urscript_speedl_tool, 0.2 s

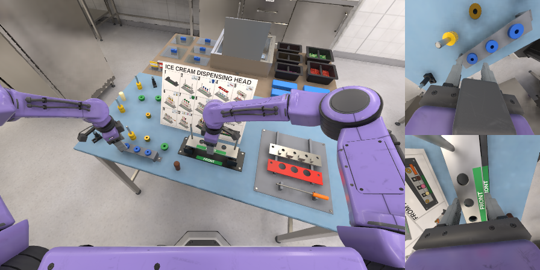R 42 627 384, 0 100 0, -30 0 -96, 56. L -352 624 396, 5 100 3, 47 0 -88, 46. Base. Head 0 55. Camera 693, 0 82 57, 100 0 0

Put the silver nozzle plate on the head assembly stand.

speedl(in_tool([0.000, 0.002, 0.035, -0.01, 0.00, 0.04]), a=5) # right
rq_move(131) # right
speedl(in_tool([0.000, 0.000, 0.000, 0.00, 0.00, 0.00]), a=5) # left
rq_move(131) # left
set_base([0.000, 0.000, 0.00])
set_head([0.00, 0.00])
